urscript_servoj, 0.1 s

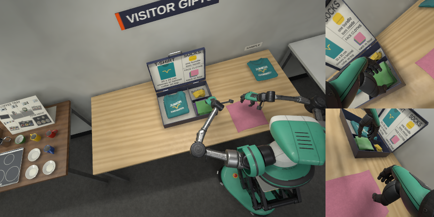R joints 86 37 -65 118 60 -77 38, 496 9 934, 5 5 -100, 78 62 7, 44, tips 15 17 124, 21 76 125, 4 77 125, -12 77 121, -28 79 109. L joints 120 70 -98 117 71 -69 50, 547 252 941, -1 0 -100, -100 1 1, 44, tips 15 -17 124, 21 -76 125, 4 -76 125, -13 -77 122, -28 -79 109. Torso joints 166. Base. Camera -97 583 2270, 48 4 -87, -21 -96 -16
servoj([1.5067, 0.6388, -1.1326, 2.0598, 1.0423, -1.3376, 0.6649]) # right
rq_move(137) # right
set_thumb([0.015, 0.017, 0.124]) # right
set_index([0.021, 0.076, 0.125]) # right
set_middle([0.004, 0.077, 0.125]) # right
set_ring([-0.012, 0.077, 0.121]) # right
set_little([-0.028, 0.079, 0.109]) # right
servoj([2.0897, 1.2237, -1.7149, 2.0363, 1.2425, -1.2033, 0.8746]) # left
rq_move(139) # left
set_thumb([0.015, -0.017, 0.124]) # left
set_index([0.021, -0.076, 0.125]) # left
set_middle([0.004, -0.076, 0.125]) # left
set_ring([-0.013, -0.077, 0.122]) # left
set_little([-0.028, -0.079, 0.109]) # left
set_torso([0.166])
set_base([0.000, 0.000, 0.0000])

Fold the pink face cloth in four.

servoj([1.4911, 0.7098, -1.1202, 2.1303, 1.0129, -1.3933, 0.7623]) # right
rq_move(138) # right
servoj([2.0848, 1.2027, -1.7012, 2.1134, 1.2090, -1.2359, 0.9743]) # left
rq_move(138) # left
set_middle([0.004, -0.077, 0.125]) # left
set_little([-0.028, -0.078, 0.109]) # left
